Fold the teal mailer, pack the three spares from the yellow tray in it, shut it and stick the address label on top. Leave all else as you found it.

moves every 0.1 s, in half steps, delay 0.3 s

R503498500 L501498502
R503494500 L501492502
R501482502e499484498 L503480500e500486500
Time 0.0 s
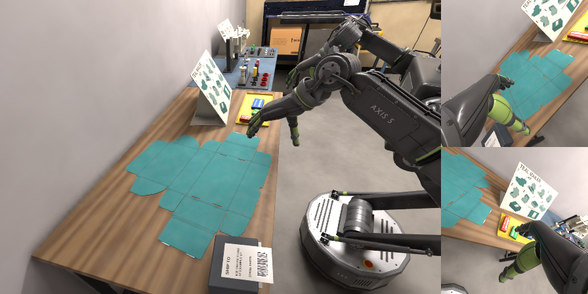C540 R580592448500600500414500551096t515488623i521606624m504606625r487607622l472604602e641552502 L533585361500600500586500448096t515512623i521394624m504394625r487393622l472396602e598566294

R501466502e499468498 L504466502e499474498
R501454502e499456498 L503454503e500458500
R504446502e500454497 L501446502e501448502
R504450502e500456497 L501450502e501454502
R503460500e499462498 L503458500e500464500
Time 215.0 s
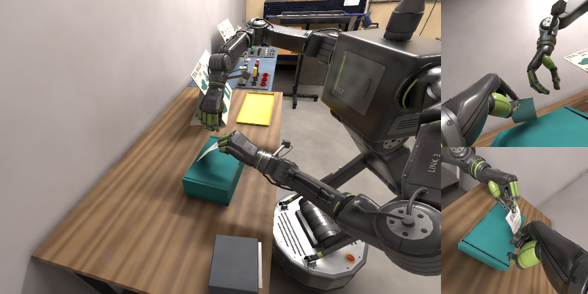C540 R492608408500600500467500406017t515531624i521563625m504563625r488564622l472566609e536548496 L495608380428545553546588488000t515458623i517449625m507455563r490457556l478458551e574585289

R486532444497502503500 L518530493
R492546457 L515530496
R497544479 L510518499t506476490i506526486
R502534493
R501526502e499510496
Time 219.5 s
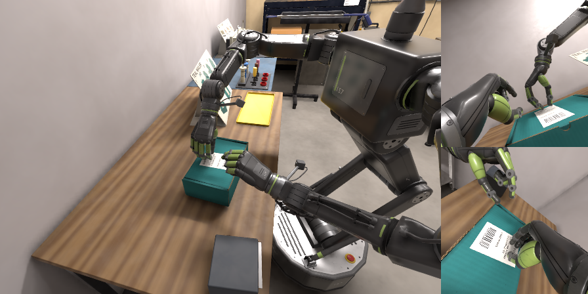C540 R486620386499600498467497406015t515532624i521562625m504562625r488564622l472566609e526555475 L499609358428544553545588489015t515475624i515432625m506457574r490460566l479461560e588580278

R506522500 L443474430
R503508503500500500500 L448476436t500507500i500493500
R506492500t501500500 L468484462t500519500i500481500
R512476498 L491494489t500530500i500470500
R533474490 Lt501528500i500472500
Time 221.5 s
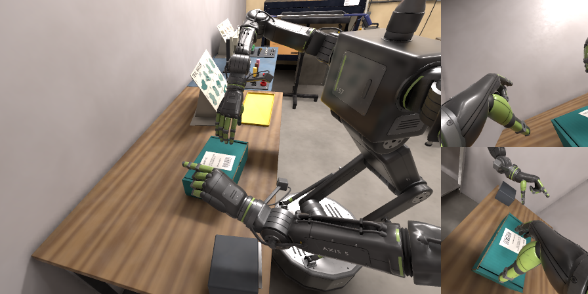C540 R509604399498600497467497406096t515487623i521606624m504606625r487605622l472605602e536540492 L481601335428544553546588489072t515513623i515394624m506457574r490460566l479461560e586571276

R525486557l500501500
hold
R500500500
hold
R501498502
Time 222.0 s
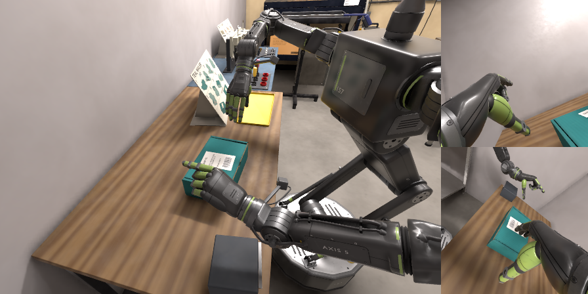C540 R517599421499600497467497406096t515488623i521606624m504606625r487606622l472604602e553543514 L481600335428544553546588489072t515513623i515394624m506457574r490460566l479461560e586571276

hold
L504496502
L504496502
hold
hold
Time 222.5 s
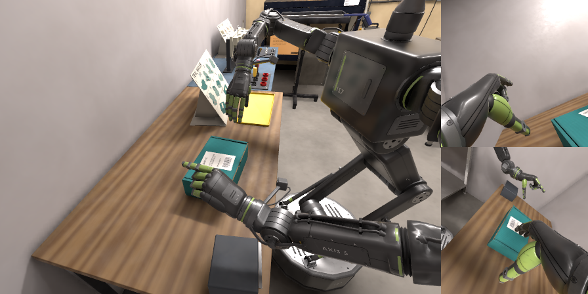C540 R517599420499600497467497406096t515487623i521606624m504606625r487606622l473603603e553543514 L481601335428544553546588489072t515513623i515394624m506457574r490460566l479461560e586571276

hold
hold
hold
hold
hold
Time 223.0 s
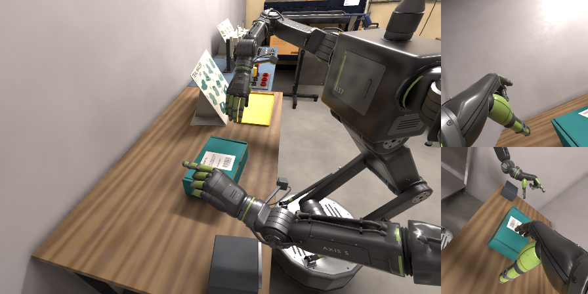C540 R517599420499600497467497406096t515487623i521606624m504606625r487606622l473603603e553543514 L481601335428544553546588489072t515513623i515394624m506457574r490460566l479461560e586571276

hold
hold
hold
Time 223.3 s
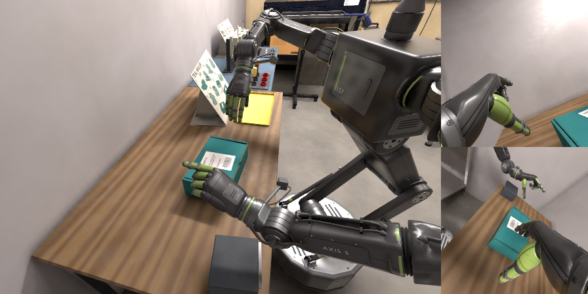C540 R517599420499600497467497406096t515487623i521606624m504606625r487606622l473603603e553543514 L481601335428544553546588489072t515513623i515394624m506457574r490460566l479461560e586571276

hold
hold
hold
hold
hold
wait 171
done
